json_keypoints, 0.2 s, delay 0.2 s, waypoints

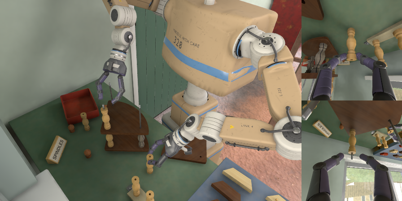R 474 -15 274, 54 34 -77, -52 85 1, 40, tips 0 -29 146, 0 28 146. L 419 195 97, 53 -37 -76, 56 83 -1, 20, tips 0 18 146, 0 -19 147. Base. Camera 687 590 802, -42 -62 -66, -83 56 0
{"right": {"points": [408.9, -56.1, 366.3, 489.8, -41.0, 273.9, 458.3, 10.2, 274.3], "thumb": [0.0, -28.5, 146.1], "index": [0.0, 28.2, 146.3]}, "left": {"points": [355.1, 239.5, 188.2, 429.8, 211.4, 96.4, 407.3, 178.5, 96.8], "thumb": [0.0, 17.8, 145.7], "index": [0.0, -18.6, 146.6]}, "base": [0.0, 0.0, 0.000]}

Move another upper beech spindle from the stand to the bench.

{"right": {"points": [408.7, -55.3, 366.6, 489.7, -40.3, 274.3, 458.1, 11.1, 274.6], "thumb": [0.0, -29.1, 146.0], "index": [0.0, 28.7, 146.4]}, "left": {"points": [356.0, 239.9, 188.0, 436.6, 220.4, 96.0, 402.3, 170.3, 96.7], "thumb": [0.0, 29.7, 145.7], "index": [0.0, -29.6, 146.6]}}
